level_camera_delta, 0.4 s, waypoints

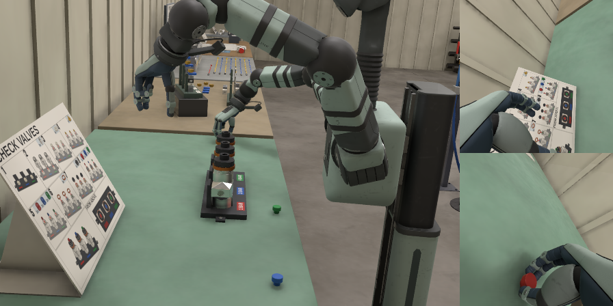R 7 528 1941, -1 100 -1, -89 -1 -46, 16, tips 12 25 104, 21 53 106, 6 54 105, -8 34 53. L -133 232 1046, 1 100 -1, 76 -1 -65, 66, tips 13 0 105, 20 -79 106, 5 -78 106, -8 -34 55. Base. Camera 547, 2 29 96, 100 -5 0

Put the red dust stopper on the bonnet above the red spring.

R500498500500500500485t500505498i499496499m499498499r500501498 L500500500500500500499t500500500i500500500m500500500r500500500 B500500500
